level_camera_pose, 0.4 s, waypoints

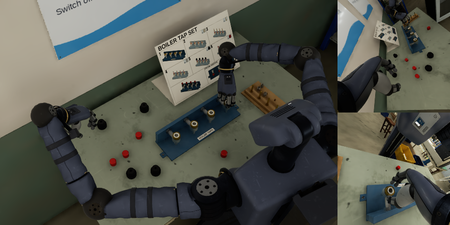R 263 1228 952, 0 100 0, 5 0 -100, 35, tips 15 22 124, 24 72 125, 6 72 125, -10 41 63, -22 39 57. L -287 1045 676, 0 100 0, -62 0 -78, 35, tips 15 -22 124, 24 -72 125, 6 -72 126, -10 -40 66, -21 -39 59. Base. Camera 2139, 0 81 58, 100 0 0
R566807488500600500505500400035t500500500i500500500m500500500r500500500l500500500 L428761419500600500438500422035t500500500i500500500m500500500r500500500l500500500 B500500500

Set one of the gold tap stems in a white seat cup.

R566805488500600500505500400035t500499500r500499503l501500502 L428761419500600500439500421035r500500499l500500499 B500500499
